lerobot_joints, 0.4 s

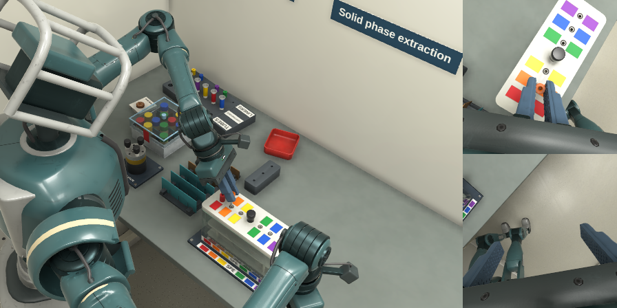R joints 102 77 -82 110 -80 108 -145, 381 -380 277, 0 0 -100, 0 -100 0, 110. L joints 104 30 -103 123 -106 62 59, 408 11 191, 35 -30 -89, -64 -77 1, 13. Torso joints 442. Base. Camera 59 -855 1188, 27 68 -68, 95 -32 6
{"right_j1.pos": 102.4, "right_j2.pos": 76.9, "right_j3.pos": -81.9, "right_j4.pos": 110.2, "right_j5.pos": -80.3, "right_j6.pos": 108.0, "right_j7.pos": -145.1, "right_grip.pos": 100, "left_j1.pos": 104.5, "left_j2.pos": 30.2, "left_j3.pos": -102.9, "left_j4.pos": 123.3, "left_j5.pos": -105.8, "left_j6.pos": 62.4, "left_j7.pos": 59.0, "left_grip.pos": 12, "t1.pos": 441.9, "forward.pos": 0.0, "left.pos": 0.0, "turn_left.pos": 0.0}

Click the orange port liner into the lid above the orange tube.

{"right_j1.pos": 102.4, "right_j2.pos": 77.0, "right_j3.pos": -81.9, "right_j4.pos": 110.2, "right_j5.pos": -80.3, "right_j6.pos": 108.0, "right_j7.pos": -145.1, "right_grip.pos": 100, "left_j1.pos": 102.9, "left_j2.pos": 29.5, "left_j3.pos": -104.3, "left_j4.pos": 123.3, "left_j5.pos": -109.2, "left_j6.pos": 62.3, "left_j7.pos": 60.4, "left_grip.pos": 0, "t1.pos": 441.9, "forward.pos": 0.1, "left.pos": -0.1, "turn_left.pos": 0.0}
